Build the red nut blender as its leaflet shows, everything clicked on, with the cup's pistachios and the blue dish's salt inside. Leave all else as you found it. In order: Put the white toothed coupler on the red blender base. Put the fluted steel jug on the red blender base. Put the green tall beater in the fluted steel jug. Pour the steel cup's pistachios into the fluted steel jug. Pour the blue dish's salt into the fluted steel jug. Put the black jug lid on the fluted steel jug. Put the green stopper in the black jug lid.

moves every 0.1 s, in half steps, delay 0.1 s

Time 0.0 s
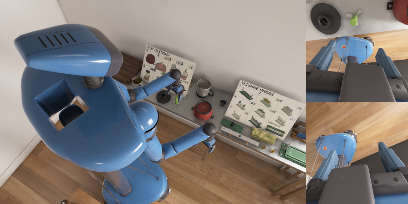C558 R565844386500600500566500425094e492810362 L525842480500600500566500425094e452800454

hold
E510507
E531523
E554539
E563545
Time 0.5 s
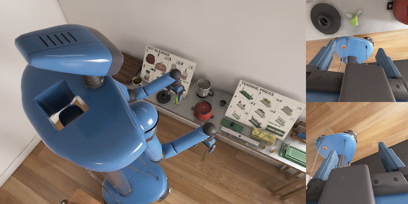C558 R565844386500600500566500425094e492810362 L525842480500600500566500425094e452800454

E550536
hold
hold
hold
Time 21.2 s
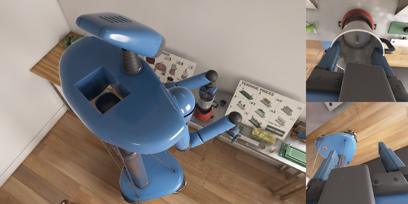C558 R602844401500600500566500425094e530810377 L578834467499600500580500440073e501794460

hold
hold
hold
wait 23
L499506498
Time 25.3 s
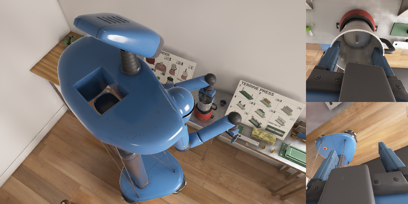C558 R601844400500600500566500425094e529810377 L577842467501600500580499440074e499795460

hold
L500524500
L500516500
L500510500
L500502500
L500496500
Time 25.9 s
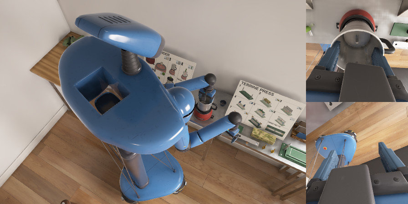C558 R602844401500600500566500425094e530810377 L577842467501600500580499440074e499795460

L500492500
L500490500
hold
hold
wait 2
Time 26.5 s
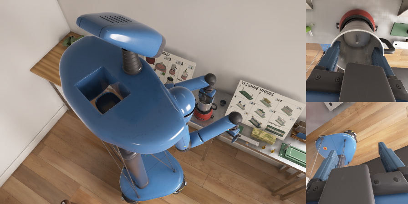C558 R602844401500600500566500425094e530810377 L577842467501600500580499440073e498796460

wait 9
L500490500500500500490
L500490500500500500490
L500490500500500500490
hold
hold
L497500500500500500481
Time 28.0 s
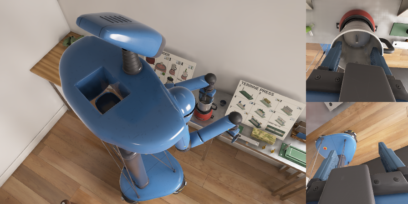C558 R602844401500600500566500425094e530810377 L578840467501600500580499440063e499795460

hold
hold
hold
L499488498
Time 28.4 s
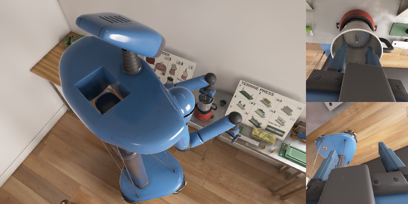C558 R602844401500600500566500425094e530810377 L578840467501600500580499440044e499795460

L499470498502500499500
L497448502506502491500
L489432506510504483500
L462444513513504478500
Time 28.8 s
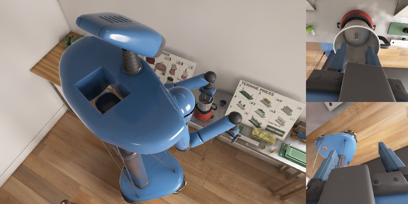C558 R602844401500600500566500425094e530810377 L578834467504600502579498439044e498796459

L429472522513504478500
L411492528515506479500
L407500529514506482500
L406508527514504485500
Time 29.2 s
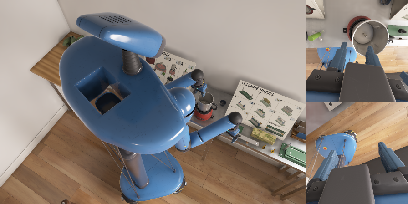C558 R602844401500600500566500425094e530810377 L565826472521597511576491435044e481805458

L409514528514504489500
L412526525512504493500
L415538523512504496500
L421552521510504497500
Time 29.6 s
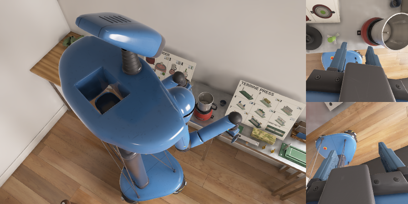C558 R602844401500600500566500425094e530810377 L544829478531593519572490432044e456810456

L428562521510502500500
L441570521510502503500
L457574522510504503500
L474564519508502504500
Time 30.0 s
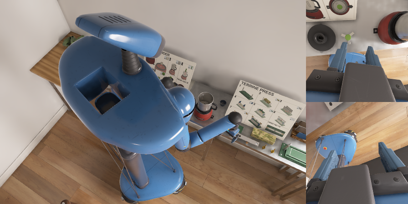C558 R602844401500600500566500425094e530810377 L529842482532591526571495429044e435810452

L491546514505500504500
L500524507
L501508502
hold
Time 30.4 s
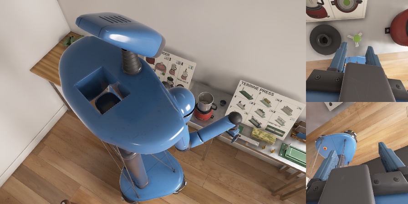C558 R602844401500600500566500425094e530810377 L526853486530591529570500428044e430809451

hold
hold
L505516504
L510532510500502500500
L512538513
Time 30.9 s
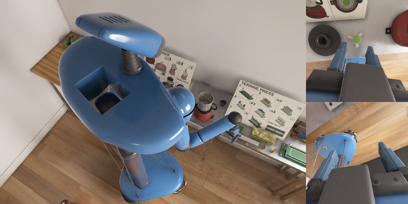C558 R602844401500600500566500425094e530810377 L526856486530591529570500428044e431809451

L512538513
L511536512
L510530510
L509526508
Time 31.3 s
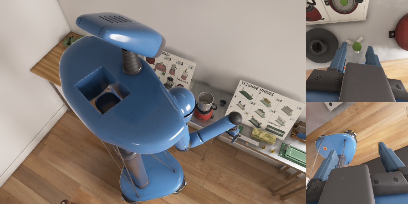C558 R602844401500600500566500425094e530810377 L529864489530591529569500428044e434809451

L508522507
L504514505
hold
hold
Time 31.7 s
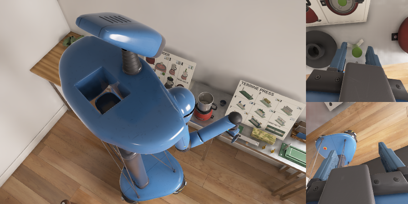C558 R602844401500600500566500425094e530810377 L530868491530591529569500428044e436810451

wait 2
L499500498501500502460
L500500500501500502460
L500500500500500500460
hold
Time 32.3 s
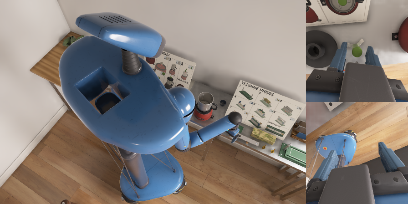C558 R602844401500600500566500425094e530810377 L530868490530591529569500428044e436810451

L500498500500500500464
hold
L500496500
L502480499500500497500
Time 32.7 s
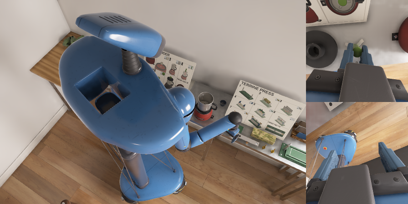C558 R602844401500600500566500425094e530810377 L530868490530591529569500428019e436810451

L503456498502502496500
L511430494502506493500
L521410492501508492500
L529400489503508490500
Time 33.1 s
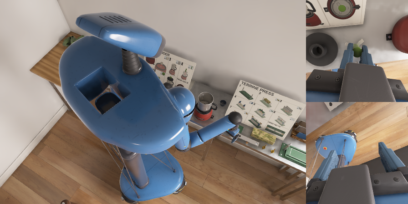C558 R602844401500600500566500425094e530810377 L532859490534589529568499426019e435810451

L535398487503508490500
L538400484503508490500
L540400483502508493500
L546404481501508494500
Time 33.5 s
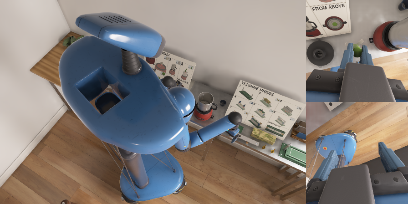C558 R602844401500600500566500425094e530810377 L539836487542586529563495422019e440810453

L553410478500508497500
L563420471502508499500
L574434465501508502500
L586456461501508504500
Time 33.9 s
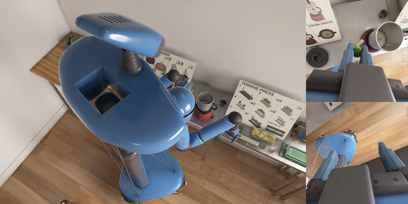C558 R602844401500600500566500425094e530810377 L550816481546585527558495418019e457810456

L594478458499508506500
L594496456498508507500
L588514457497508510500
L560546470497506510500
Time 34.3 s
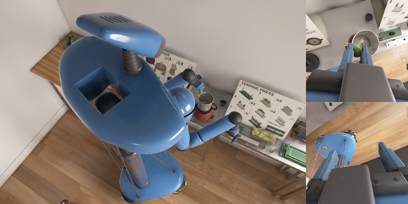C558 R602844401500600500566500425094e530810377 L570811472543587524553497415019e479805456

L531572485497506510500
L510570493498506507500
L499550498498504504500
L496528501
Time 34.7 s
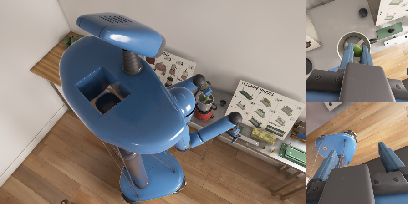C558 R602844401500600500566500425094e530810377 L580823468537590521549500413019e485803455

hold
hold
hold
L497514502
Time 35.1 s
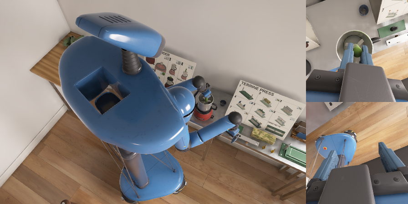C558 R602844401500600500566500425094e530810377 L579826468537591520549500413019e483804455

L497528502
L497528502
L498524501
L500532500
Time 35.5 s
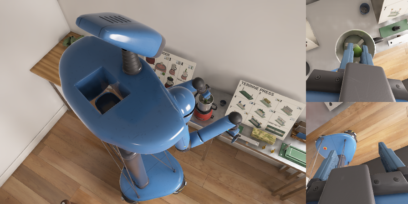C558 R602844401500600500566500425094e530810377 L579831468537591520549500413019e482804455

L500540500
L501542502
L501538502
L501530502
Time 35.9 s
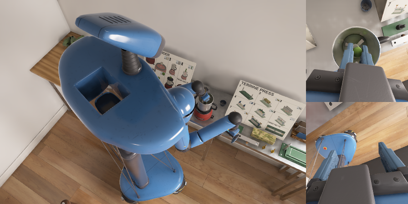C558 R602844400500600500566500425094e530810377 L579839468537591520549500413019e479805455

L501520502
L501510502
hold
hold
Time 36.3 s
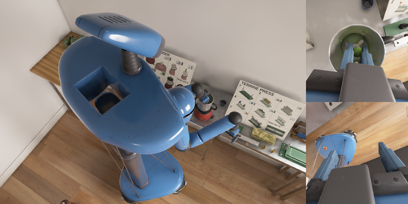C558 R602844400500600500566500425094e530810377 L578843468537591520549500413019e479805455

hold
L501506502500500500515
hold
hold
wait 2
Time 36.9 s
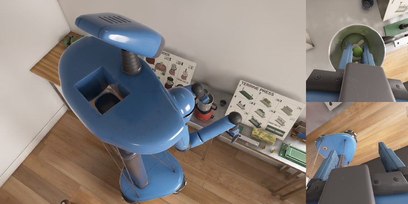C558 R602844400500600500566500425094e530810377 L578844468537591521549500413030e478806455

L500498500
L499486498
L499470498500498500500
L498446501499490498500
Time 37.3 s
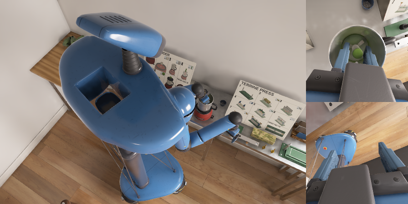C558 R602844401500600500566500425094e530810377 L579843468537591520549500413034e479805455

L498422504500480497500
L477424512500474497500
L444448529498472497500
L419472542498472497500
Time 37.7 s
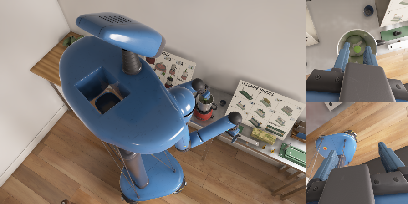C558 R602844401500600500566500425094e530810377 L577829469536590525560499420034e481805455

L407486549500472497500
L402494550499472498500
L404500548499472498500
L406502547498470501500
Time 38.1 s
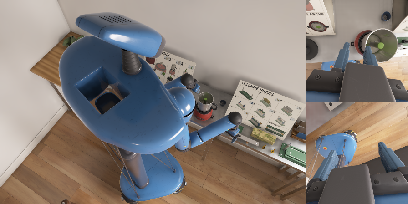C558 R602844401500600500566500425094e530810377 L558824479532590531575496434034e468809456

L406502547498470504500
L404502548498470504500
L403504547498470504500
L402508545498470507500
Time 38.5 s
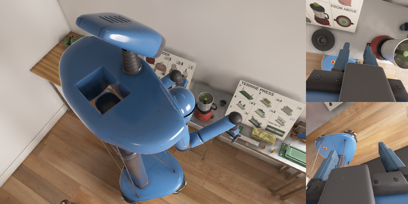C558 R602844401500600500566500425094e530810377 L537825490524590535588495452034e454811456

L402516545497470510500
L403524547498468511500
L404530546498468514500
L406538542497468517500
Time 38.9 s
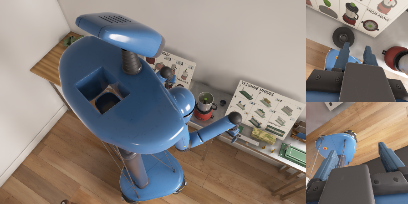C558 R602844401500600500566500425094e530810377 L516828500511592537597500474034e443811453

L410544539499468518500
L411550538500468517500
L413556537501466519500
L417562536501466522500
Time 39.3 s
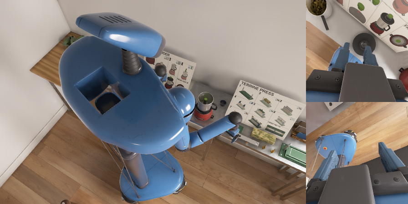C558 R602844401500600500566500425094e530810377 L496837509491593536599511498034e438810448

L419564535502468523500
L421562534503468525500
L425562530506470525500
L439554525505474521500
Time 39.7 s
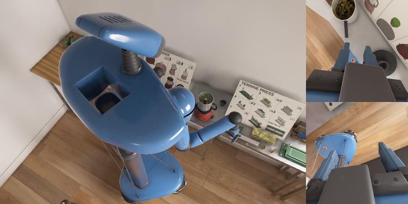C558 R602844401500600500566500425094e530810377 L478851517467589532594527523034e438810446

L457540516503482515500
L476524511503490510500
L491510504
hold
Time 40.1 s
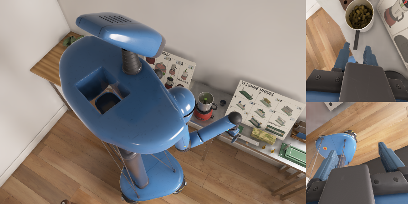C558 R602844401500600500566500425094e530810377 L468860521451583529585537537034e441810447

hold
L491516504500500500506
L482532509
L476540511500498500500
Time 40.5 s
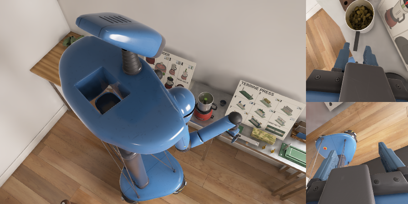C558 R602844401500600500566500425094e530810377 L467861522451582529585538537034e441810447

L474544512
L478540511
L483530510
L484524509
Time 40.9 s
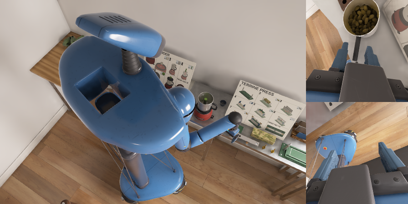C558 R602844401500600500566500425094e530810377 L462871525451582528585538538040e441810447

L488520507
L494510502
L498502501
hold
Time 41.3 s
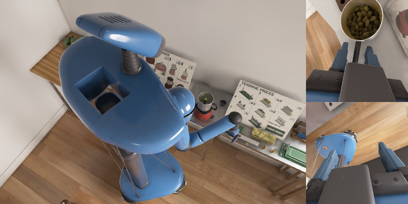C558 R602844401500600500566500425094e530810377 L460875526451582528585538538040e442810446

hold
L500500500500500500460
hold
hold
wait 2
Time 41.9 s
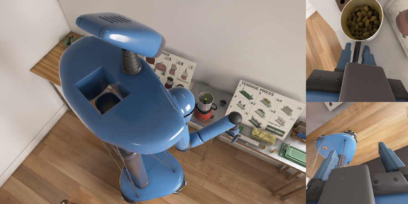C558 R602844401500600500566500425094e530810377 L460875526451582528585538538021e442810446

hold
L499496498
L502478496500504500500
L508458491499510498500
